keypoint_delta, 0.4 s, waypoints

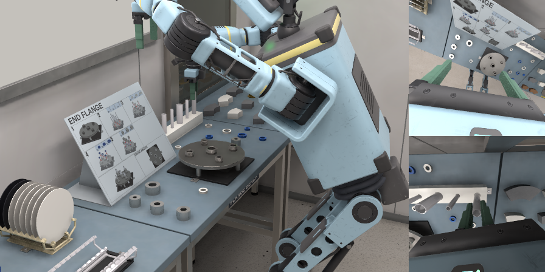R -47 787 2389, -1 100 -1, 26 1 97, 17. L -174 427 1833, 0 100 0, 26 0 97, 110. Base. Camera 908, 0 37 93, 100 1 0

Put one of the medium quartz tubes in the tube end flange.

R505429485502499505500499496 L500500500 B500500500
